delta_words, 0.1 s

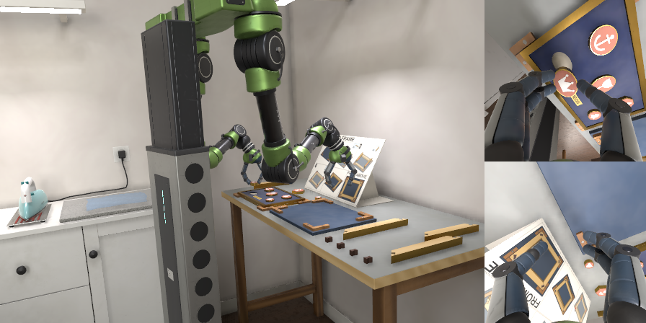R 378 350 1510, -1 100 0, -100 -1 -2, 54, tips 0 -36 145, 12 35 146, -12 35 146. L 31 373 1767, 0 100 -1, 97 0 -24, 31, tips 0 26 145, 12 -23 146, -12 -21 146. Base. Camera 1292, -1 15 99, 100 6 0

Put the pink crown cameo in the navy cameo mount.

R right 0 open 1t500500500i500501500m500501500 L left 7 down 1 near 4 ccw 6 close 15t500489497i500511497m500508497 B500500500
